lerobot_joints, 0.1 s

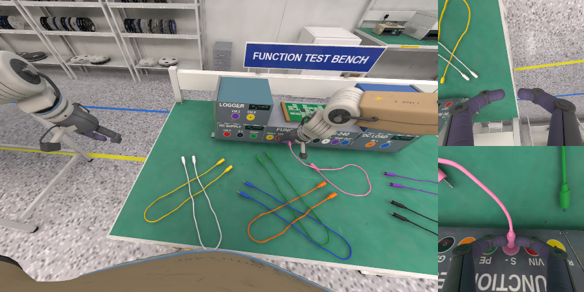R joints 96 28 -115 86 -53 -18 58, 551 -253 895, 47 -2 -88, 3 100 -1, 7, tips 0 -12 129, 0 12 130. L joints 142 62 -127 128 -74 9 56, 366 372 1044, 29 -3 -96, 10 99 0, 19, tips 0 18 130, 0 -17 130. Torso joints 516. Base. Camera 95 9 1382, 64 6 -76, 10 -99 0
{"right_j1.pos": 96.4, "right_j2.pos": 28.2, "right_j3.pos": -115.5, "right_j4.pos": 85.6, "right_j5.pos": -53.0, "right_j6.pos": -18.0, "right_j7.pos": 57.7, "right_grip.pos": 5, "right_thumb_x.pos": 0.0, "right_thumb_y.pos": -11.6, "right_thumb_z.pos": 129.3, "right_index_x.pos": 0.0, "right_index_y.pos": 11.8, "right_index_z.pos": 130.5, "left_j1.pos": 142.1, "left_j2.pos": 62.2, "left_j3.pos": -127.3, "left_j4.pos": 127.6, "left_j5.pos": -74.1, "left_j6.pos": 9.0, "left_j7.pos": 56.0, "left_grip.pos": 15, "left_thumb_x.pos": 0.0, "left_thumb_y.pos": 18.2, "left_thumb_z.pos": 129.9, "left_index_x.pos": 0.0, "left_index_y.pos": -17.0, "left_index_z.pos": 130.4, "t1.pos": 516.5, "forward.pos": 0.0, "left.pos": 0.0, "turn_left.pos": 0.0}

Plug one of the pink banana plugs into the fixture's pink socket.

{"right_j1.pos": 96.2, "right_j2.pos": 27.4, "right_j3.pos": -115.4, "right_j4.pos": 83.0, "right_j5.pos": -52.4, "right_j6.pos": -17.0, "right_j7.pos": 56.5, "right_grip.pos": 0, "right_thumb_x.pos": 0.0, "right_thumb_y.pos": 5.4, "right_thumb_z.pos": 118.3, "right_index_x.pos": 0.0, "right_index_y.pos": -16.2, "right_index_z.pos": 107.0, "left_j1.pos": 141.9, "left_j2.pos": 62.0, "left_j3.pos": -127.4, "left_j4.pos": 127.2, "left_j5.pos": -73.9, "left_j6.pos": 9.0, "left_j7.pos": 55.9, "left_grip.pos": 15, "left_thumb_x.pos": 0.0, "left_thumb_y.pos": 17.9, "left_thumb_z.pos": 129.7, "left_index_x.pos": 0.0, "left_index_y.pos": -17.3, "left_index_z.pos": 130.6, "t1.pos": 516.5, "forward.pos": 0.1, "left.pos": 0.0, "turn_left.pos": 0.0}
